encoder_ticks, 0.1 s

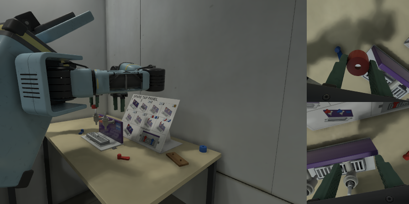R joints 122 43 -85 110 94 -96 91, 479 -189 202, 0 0 -100, -41 -91 0, 60. L joints 118 17 -81 75 87 -98 57, 585 84 188, 0 1 -100, 0 -100 -1, 37. Torso joints 378. Base. Camera -307 -712 376, 92 36 -14, 37 -93 1
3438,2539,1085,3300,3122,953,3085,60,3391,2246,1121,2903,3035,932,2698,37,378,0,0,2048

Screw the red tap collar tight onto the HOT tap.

3437,2543,1083,3296,3116,954,3077,60,3431,2251,1153,2938,3073,877,2736,24,378,0,0,2048
